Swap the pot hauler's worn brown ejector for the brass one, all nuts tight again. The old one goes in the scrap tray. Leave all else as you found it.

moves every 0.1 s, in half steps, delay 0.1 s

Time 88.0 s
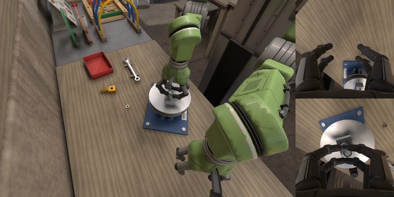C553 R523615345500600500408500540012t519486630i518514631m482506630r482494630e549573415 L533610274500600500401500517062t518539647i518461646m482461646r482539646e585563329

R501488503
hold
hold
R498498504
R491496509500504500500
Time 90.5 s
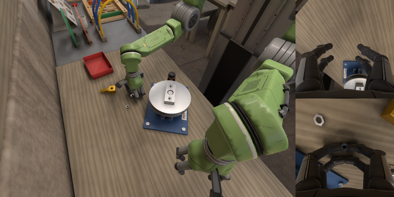C553 R482654372500600500441500580013t519485631i518514631m482506630r482494630e540578421 L533610274500600500401500517062t518539647i518461646m482461646r482539646e585563329

Rt500498500i500502500m500502500r500498500
Rt500497500i500502500m500502500r500498500
Rt500494500i500506500m500507500r500493500
Rt500493500i500508499m500513500r500487500
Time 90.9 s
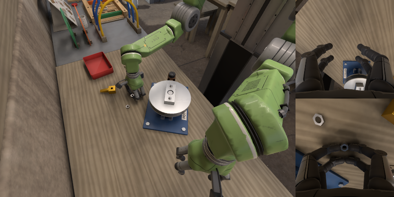C553 R482655372500600500441500580019t519482631i518517631m482508630r482491630e540578421 L533610274500600500401500517062t518539647i518461646m482461646r482539646e585563329

Rt500497499
Rt499500500i500503500
Ri500499500
hold
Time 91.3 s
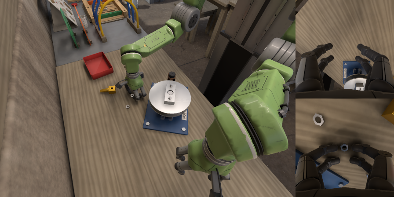C553 R482655372500600500441500580028t518478631i518522630m482521630r482479630e540578421 L533610274500600500401500517062t518539647i518461646m482461646r482539646e585563329

Rm500501500
hold
R501494503
R501484503
R502470501
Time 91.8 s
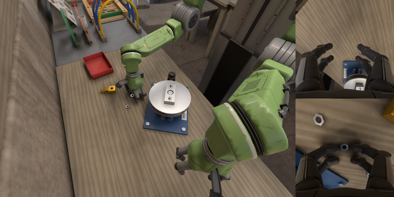C553 R482652372500600500441500580028t518478631i518522630m482521630r482479630e541578422 L533610274500600500401500517062t518539647i518461646m482461646r482539646e585563329

R502456501t500497500i500502500m500503500r500497500 L502498505
R499440502500506500500t500495500i500504500m500505500r500495500 L501498516
R499432506500516500500m500504500 L497498532
R494434513500538500500 L492498561
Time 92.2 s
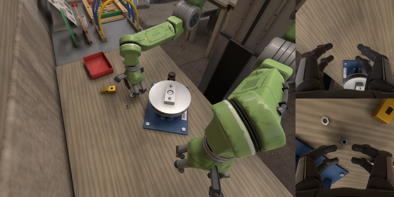C553 R482641373500600499445500584035t518474631i518525631m482525630r482475630e542576423 L532610277500600500401500517062t518539647i518461646m482461646r482539646e586564331

R491444522501562498500e496502503 L490500587
R487456529501586498500 L488498604
R486466533501602498500 L485498609
R484468532500608500500 L485498611
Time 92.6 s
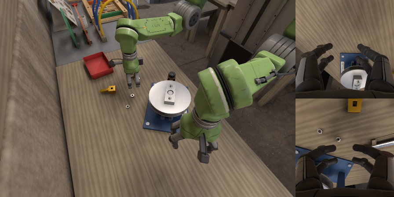C553 R479631379500600499511501599037t518473631i518526631m482526630r482474630e541577424 L529610301500600499401500517062t518539647i518461646m482461646r482539646e592566340

R484468532502608501500 L486500612
R484468532503608499500 L486500612
R484468532501608498500 L486500612
R484468532500608500500 L486500612
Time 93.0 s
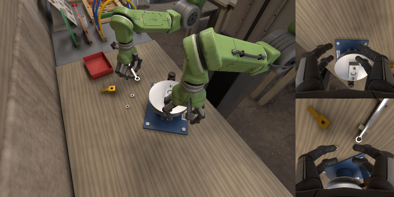C553 R475624386500600500580500561037t518473631i518526631m482526630r482474630e540577425 L526610324500600499401500517062t518539647i518461646m482461646r482539646e597568346

R484468532500608500500 L487500610
R485468530500604500500 L487498606
R487472529500596500500 L486498594
R491480522503574499500 L491500572
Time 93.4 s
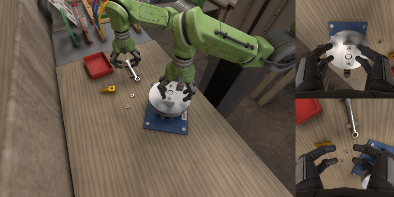C553 R472618392499600499600500492037t518473631i518526631m482526630r482474630e539576426 L523610345500600499401500517062t518539647i518461646m482461646r482539646e598569348

R496486513503548499500 L495500545
R499492506500524500500 L498498521
hold
hold
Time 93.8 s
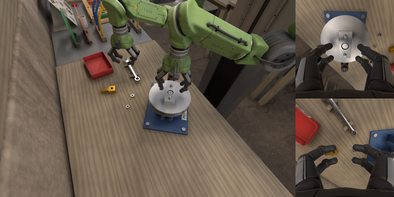C553 R471617393500600499597500476037t518473631i518526631m482526630r482474630e538576426 L523610350500600500401500517062t518539647i518461646m482461646r482539646e597569348

hold
hold
hold
R501498498
hold
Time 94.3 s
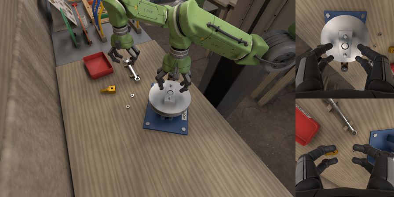C553 R471617393500600500597500476037t518473631i518526631m482526630r482474630e538576426 L523610350500600500401500517062t518539647i518461646m482461646r482539646e597569348

hold
hold
L502508501
L500518500
L499530497
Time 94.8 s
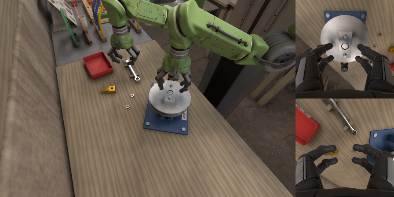C553 R471616393500600500597500476037t518473631i518526631m482526630r482474630e538576426 L523611350500600500401500517062t518539647i518461646m482461646r482539646e597570348

L500538496499498502500t500497500i500503500m500503500r500497500
L501538498t500495500i500505500m500505500r500495500
L503532499t500495500i500505500m500505500r500495500
L502522501t500495500i500505500m500505500r500495500
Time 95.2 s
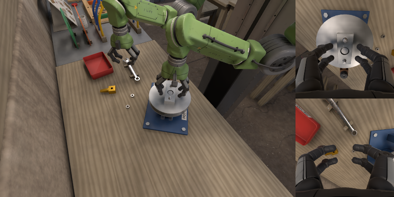C553 R471617393500600500597500476037t518473631i518526631m482526630r482474630e538576426 L522620349500600500401500516054t518535647i518465647m482465647r482535647e598573348

L502512501500500500500t500495500i500505500m500505500r500495500
L502504501t500495500i500505500m500505500r500495500
Lt500495500i500505500m500505500r500495500
Lt500495500i500505500m500505500r500495500
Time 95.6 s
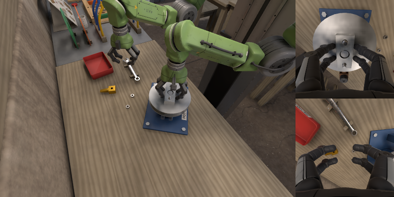C553 R471617393500600500597500476037t518473631i518526631m482526630r482474630e538576426 L522622349500600500401500516043t518530647i518470647m482470647r482530647e598574348

Lt500495500i500505500m500505500r500495500
Lt500499500i500501500m500501500r500499500
Lt500484495i500522493m500522493r500478493
Lt500469486i500542479m500542479r500458479
Lt500459477i500553465m500553465r500447465
Lr500448466
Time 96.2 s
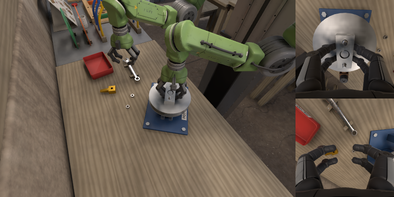C553 R471617393500600500597500476037t518473631i518526631m482526630r482474630e538576426 L522622349500600500401500516035t518524646i518474646m482474646r482525646e598574348

L503498499t500461478m500552466
Lt500462479r500449467
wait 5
L503496499
hold
hold
L503490499
L503484499
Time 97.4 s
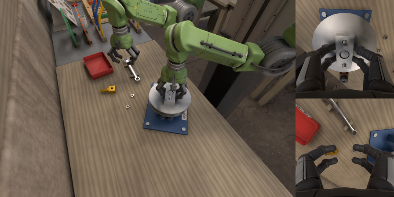C553 R471617393500600500597500476037t518473631i518526631m482526630r482474630e538576426 L522622349500600500401500516035t518525646i518474646m482474646r482525646e598574348

L503470499
L503460499
L503452499
L503452499
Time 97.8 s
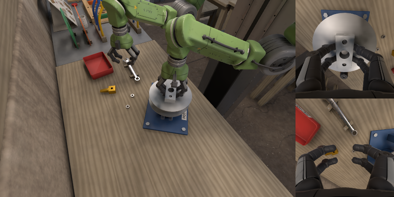C553 R471617393500600500597500476037t518473631i518526631m482526630r482474630e538576426 L522614349500600500401500516035t518524646i518474646m482474646r482525646e597572348

L503452495
R504498500500502500500 L504452488
R514498498500516500500 L506462465
R529498496500534500500 L511476443
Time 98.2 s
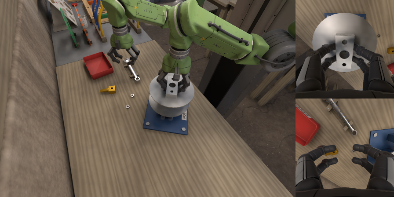C553 R472616393500600500596500472037t518473631i518526631m482526630r482474630e539576426 L523607346500600500401500516035t518524646i518474646m482474646r482525646e597568348

R548500493500560500500 L514492422
R566500488500584500500 L514498409
R576500487500600500500 L515502403
R581500487500608500500e546506521 L515500400
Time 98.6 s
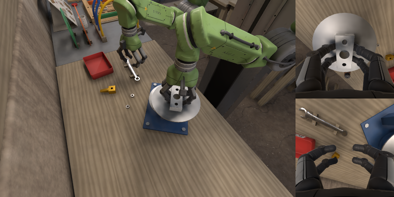C553 R487617390499600500557501418037t518473631i518526631m482526630r482474630e547579429 L526608324500600500401500516035t518524646i518474646m482474646r482525646e597567346

R580500489499608497500e546500525 L515500400
R580502489499608497500 L514500402
R581502487498610499500 L514500402
R581502487500610500500 L514498402
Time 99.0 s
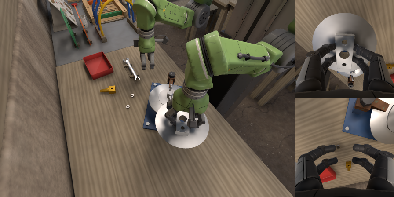C553 R503617387499600500481500402037t518473631i518526631m482526630r482474630e557580435 L528609302500600501401500516035t518524646i518474646m482474646r482525646e593565342

R580500489499610497500 L515498400
R580500489499608497500 L514500402
R577500489498604499500 L514500406
R572502491498596499500 L514498415
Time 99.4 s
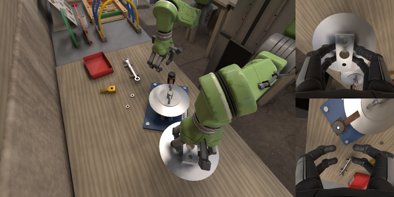C553 R520617384499600500418499443037t518473631i518526631m482526630r482474630e562582443 L531610282500600501401500516035t518524646i518474646m482474646r482525646e587564334

R555502494499574497500 L510496436
R536500496499550497500 L505494460
R518500500500526500500 L502492483
L501492498500500500500
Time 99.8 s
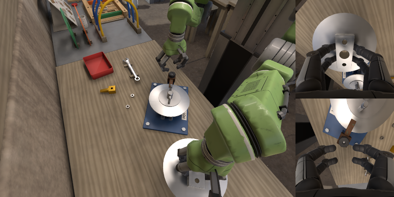C553 R526617383499600501404499472037t518473631i518526631m482526630r482474630e562582446 L532610273500600500401500516035t518524646i518474646m482474646r482525646e585563328

L501494503
hold
hold
hold
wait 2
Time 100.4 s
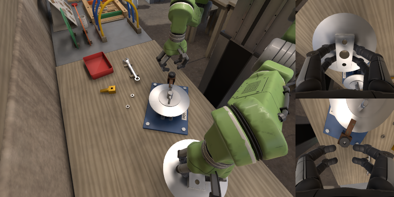C553 R526617383500600500404500472037t518473631i518526631m482526630r482474630e562582446 L532611273500600501401500516035t518524646i518474646m482474646r482525646e585563328

L499492506
hold
hold
hold
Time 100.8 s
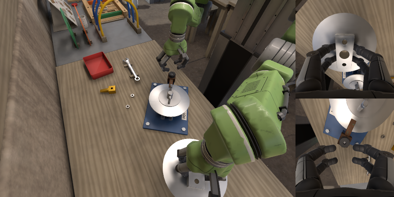C553 R526617383500600500404500472037t518473631i518526631m482526630r482474630e562582446 L532610274500600501401500516035t518524646i518474646m482474646r482525646e585563328

R501506503
R501516503
R503526504
R503532504498502499500t500505500i500497500m500497500r500503500
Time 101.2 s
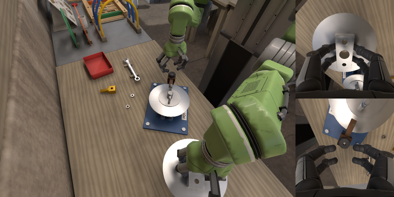C553 R526620383500600501404500472037t518473631i518526631m482526630r482474630e563582447 L532610274500600501401500516035t518524646i518474646m482474646r482525646e585563328

R501530503t500507500i500495500m500495500r500505500
R501524503i500495500m500495500
R501516503i500495500m500495500r500505500
R501510503t500497500i500495500m500495500r500505500
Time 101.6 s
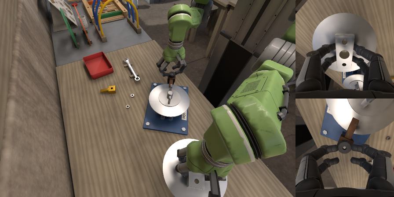C553 R526626383500600500404500473025t518479631i518521631m482520630r482480630e564582448 L532610274500600501401500516035t518524646i518474646m482474646r482525646e585563328

Ri500501500m500495500r500505500
Ri500501500m500495500r500505500
R503500504m500495500r500505500
Rm500495500r500505500
